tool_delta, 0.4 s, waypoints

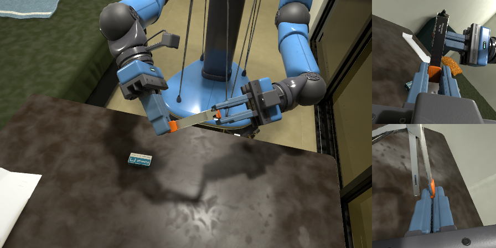R -35 396 291, 41 47 -79, -35 -71 -61, 6. L 81 418 343, -93 -3 -36, -30 -52 80, 20. Camera 1335, 2 80 60, 100 -2 0

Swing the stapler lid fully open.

R506526501504499466494 L516500484501467500498
